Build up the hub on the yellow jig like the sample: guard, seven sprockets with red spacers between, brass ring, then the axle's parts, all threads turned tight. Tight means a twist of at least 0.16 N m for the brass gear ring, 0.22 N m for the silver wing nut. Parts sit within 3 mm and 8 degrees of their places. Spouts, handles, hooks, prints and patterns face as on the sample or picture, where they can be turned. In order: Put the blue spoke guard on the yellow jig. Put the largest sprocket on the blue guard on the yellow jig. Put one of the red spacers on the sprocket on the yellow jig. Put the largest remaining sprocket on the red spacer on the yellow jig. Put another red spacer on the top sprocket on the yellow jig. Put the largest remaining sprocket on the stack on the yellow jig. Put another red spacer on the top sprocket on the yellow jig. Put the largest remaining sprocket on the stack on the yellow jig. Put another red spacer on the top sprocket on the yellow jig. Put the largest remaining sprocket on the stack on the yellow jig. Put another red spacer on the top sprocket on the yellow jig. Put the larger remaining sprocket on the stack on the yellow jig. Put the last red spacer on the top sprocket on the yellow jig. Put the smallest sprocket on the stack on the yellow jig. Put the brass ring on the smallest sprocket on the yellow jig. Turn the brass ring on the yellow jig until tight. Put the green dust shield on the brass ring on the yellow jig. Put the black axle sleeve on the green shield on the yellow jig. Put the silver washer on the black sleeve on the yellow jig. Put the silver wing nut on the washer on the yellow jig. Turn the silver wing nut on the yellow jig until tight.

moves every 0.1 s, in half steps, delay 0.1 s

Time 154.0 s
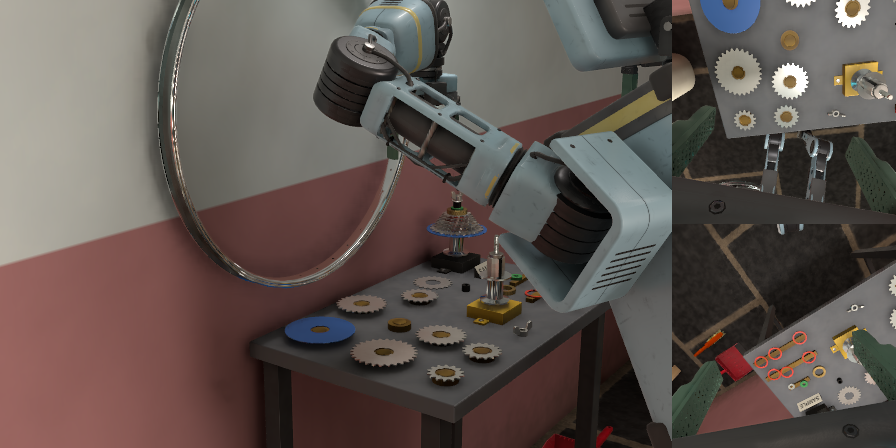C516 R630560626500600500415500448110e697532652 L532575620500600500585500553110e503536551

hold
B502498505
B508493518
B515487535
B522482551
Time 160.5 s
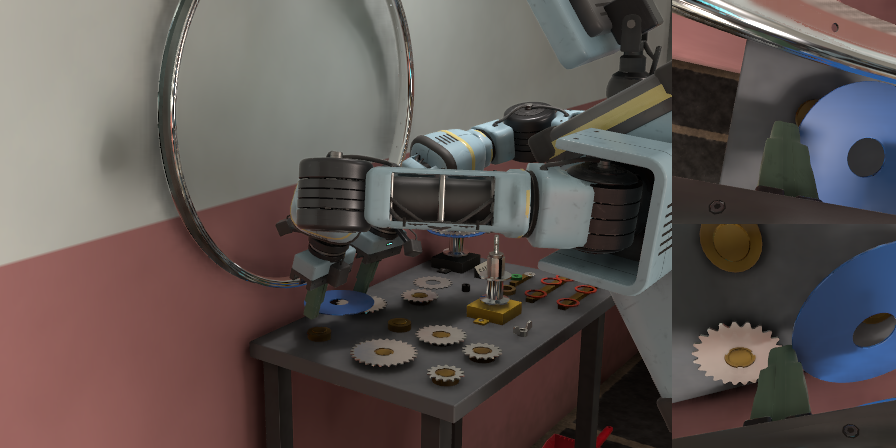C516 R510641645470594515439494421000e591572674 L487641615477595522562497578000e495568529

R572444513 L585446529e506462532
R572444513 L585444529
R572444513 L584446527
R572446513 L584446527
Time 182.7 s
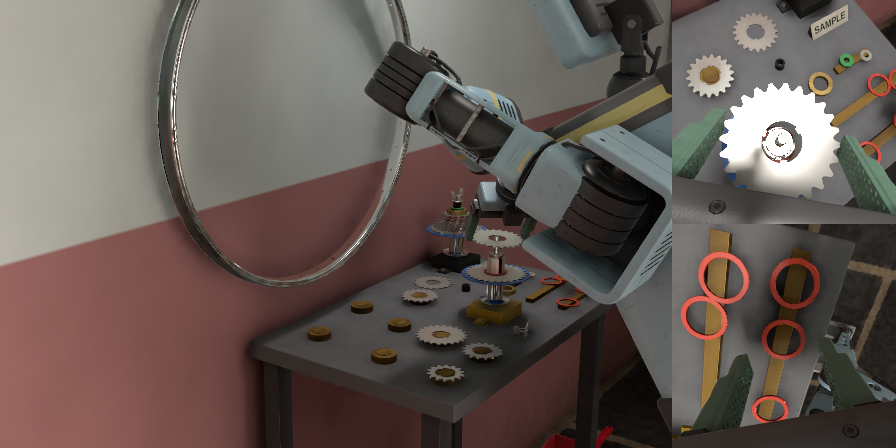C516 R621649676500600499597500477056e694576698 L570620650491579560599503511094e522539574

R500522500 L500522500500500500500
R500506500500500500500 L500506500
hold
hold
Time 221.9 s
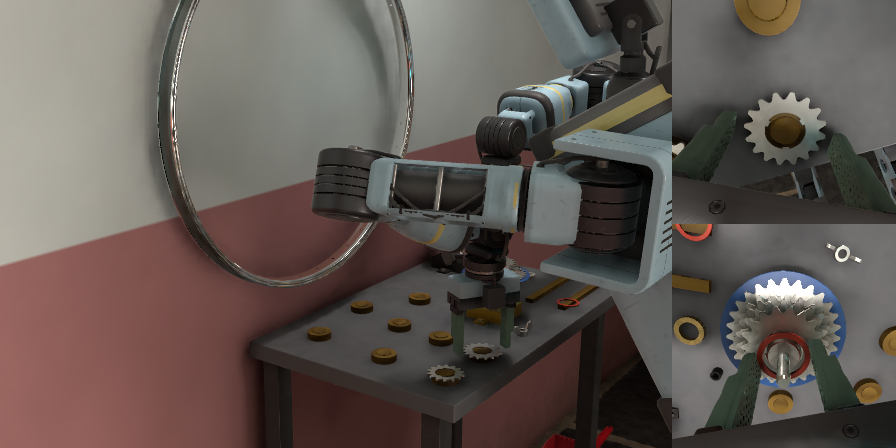C516 R570627648499600501472500404042e626557699 L556655599499600501594500534078e500572552

R500516500
R500514500500500500513 L500500500500500500500
R500508500
L500500500
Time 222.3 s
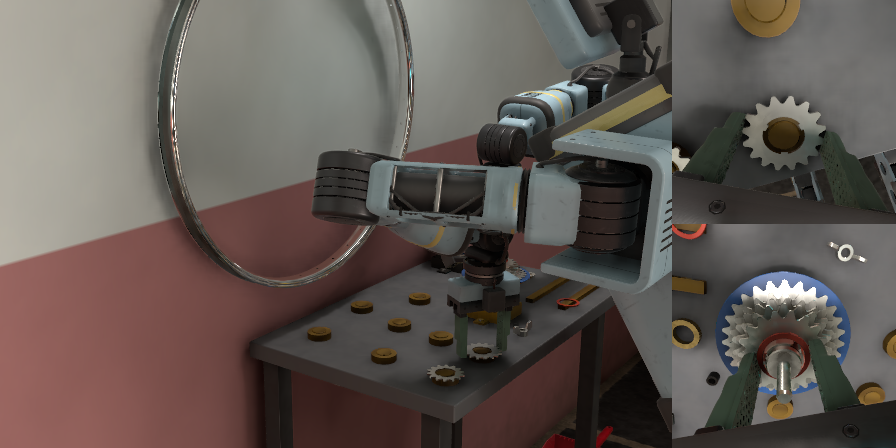C516 R570630649499600501472500404044e626559699 L556655599500600501594500534064e500573552

hold
R500496500 L500498500
R500480500 L501482502
R501462502500498500500 L502462506
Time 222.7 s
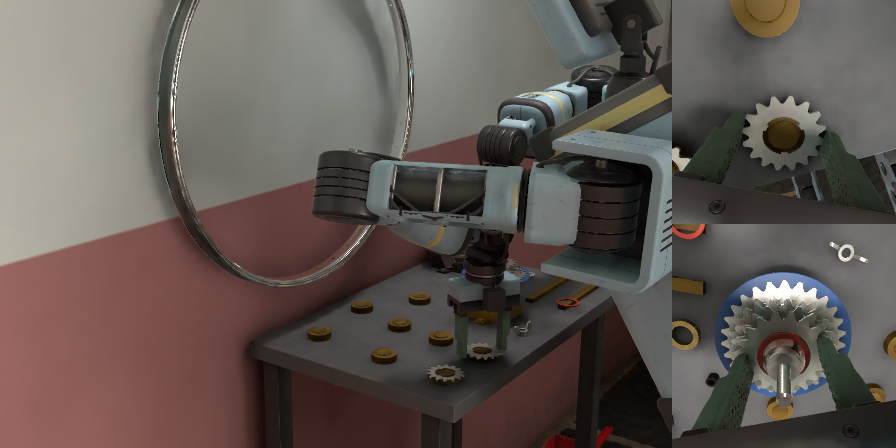C516 R570631649499600501472500404055e626559699 L556655599500600501594500534064e500573552

R514442508501486502500 L505442518501504502500
R532438517500470504500 L510426534501506502500e510448520
R559472534501444509500e585494522 L516418551502508503500e520444535
R579518542500424512500 L519418564504510502500e524450537
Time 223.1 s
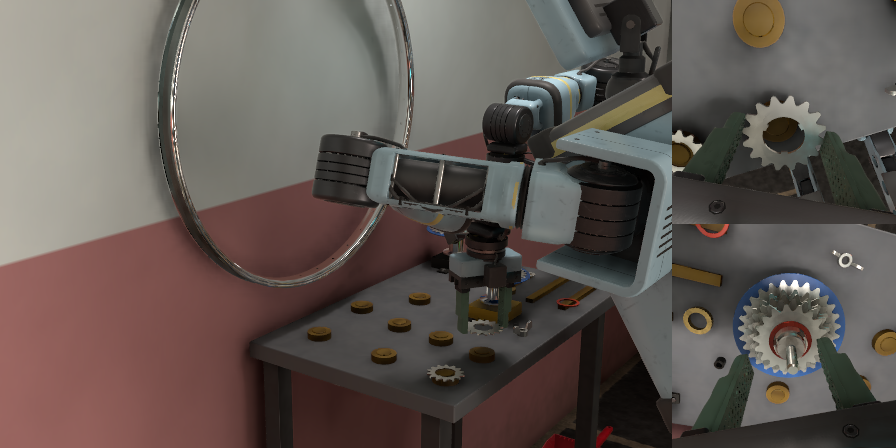C516 R575619651496600500488500401055e638555702 L557642604499600502595500531064e502562556

R583548537499414513500 L519416571504510502500e527450539
R579568523498410511500 L520422568504510502500
R571578512496408512500 L520422573504512502500
R566584503493412511500 L522432579504512502500
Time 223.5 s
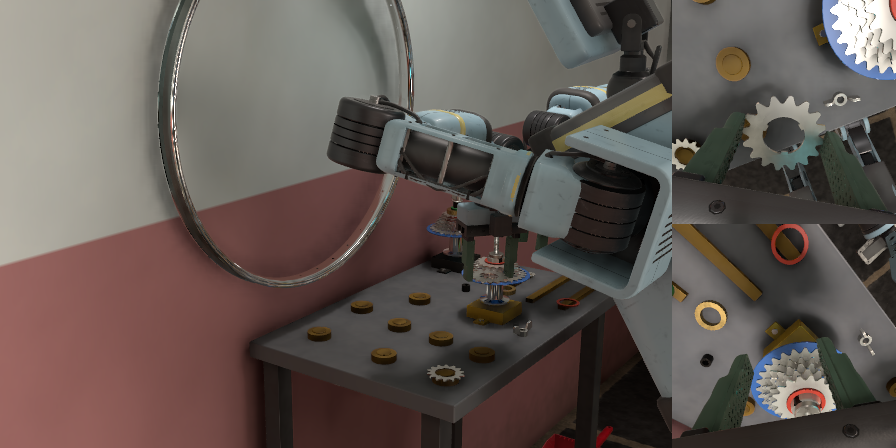C516 R592630658488599494550500414055e663567706 L562623619497600505597501523064e509553565

R563586498492416510500 L525448591504512502500
R556582495493422507500e554532492 L526468597507510503500e552488564
R542564495493440504500 L526490597507510503500e552502564
R526542496495460503500 L524510589506510501500e549514559
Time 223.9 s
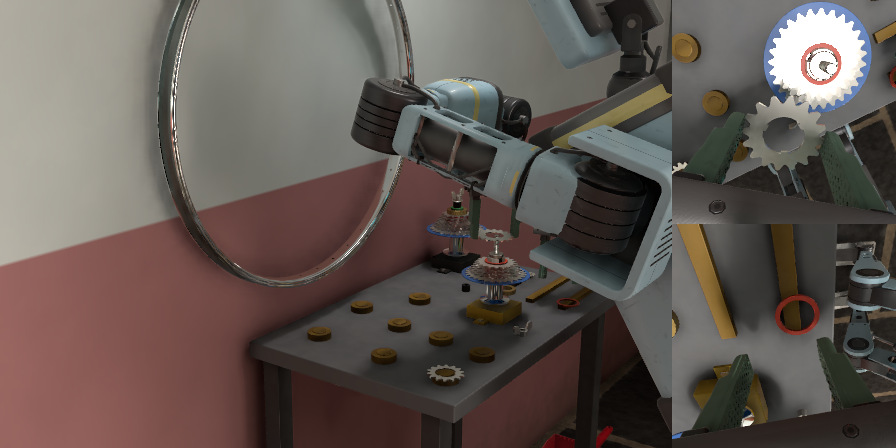C516 R604646657490598482588500452055e674574704 L566614636497600507599502516064e517551575

R513520499498480501500 L515536557
R504506500 L504554521503502501500
L499554503
L499542498
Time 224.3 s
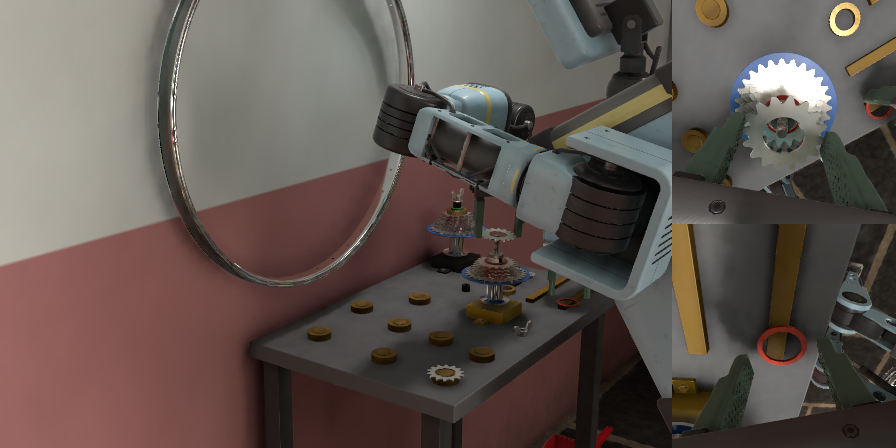C516 R607652657492597478595501469055e676576704 L570622649496599510599503511064e523557584

R500500500 L500524500
hold
hold
hold
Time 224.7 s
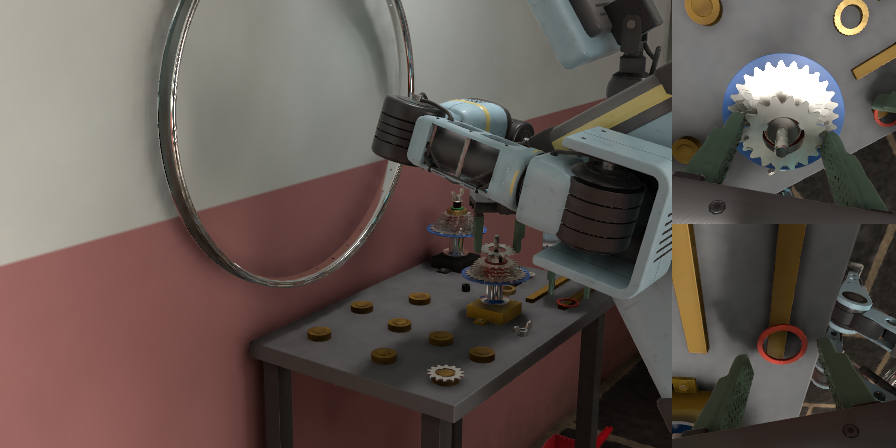C516 R607652657492597478595501469055e676576704 L570626648496599510599503511064e523558584

R499512498499498498500 L499502498
R500520496497498499500 L499506498
R498518497 L499510498
R499508498500500500475 L500512500
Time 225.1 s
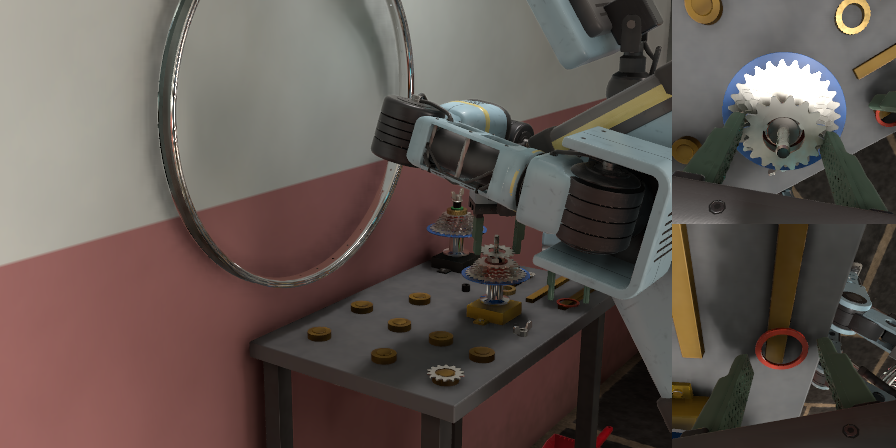C516 R607655656493597477595500470055e675577704 L570627648496599510599503511064e523559584

L500510500
R500500500 L500508500
L499504503
L499502506
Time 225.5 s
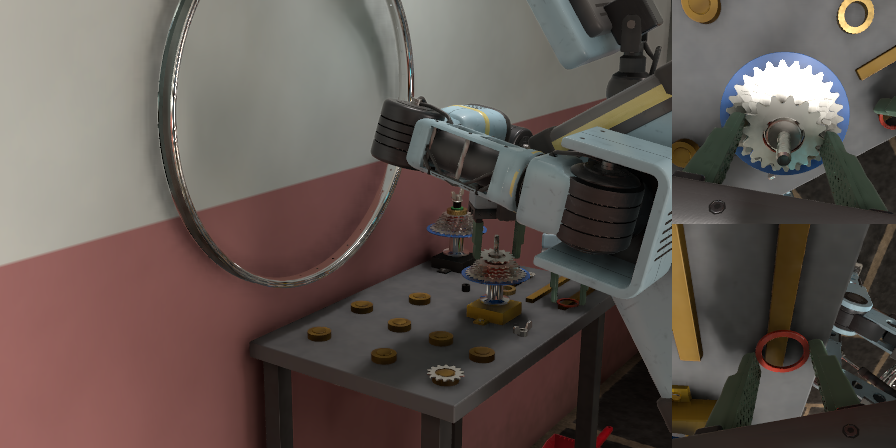C516 R607655656493597477595500470042e675577704 L570629648496599510599503511064e523560585

hold
L498502504499500498500
L498504504495500496500
L498506501491500496500
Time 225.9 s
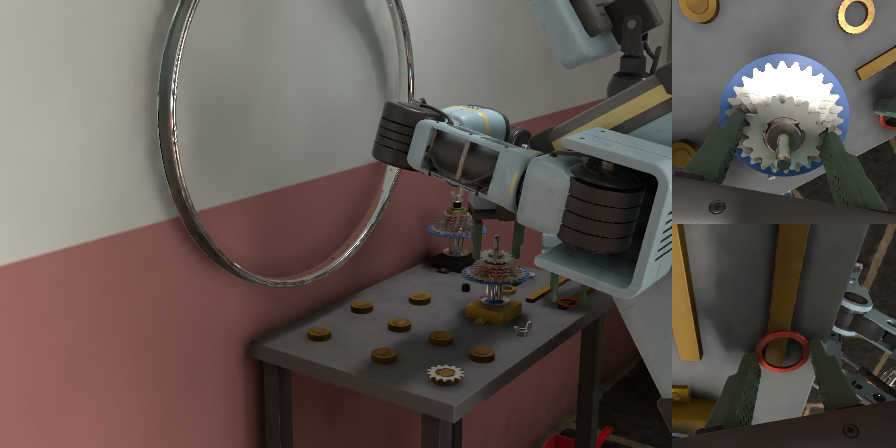C516 R607655656493597477595500470042e675577704 L570629649498600508599501511064e523561585

L498504501493500497500
L498502501497500499500
hold
hold
L500500500500500500500
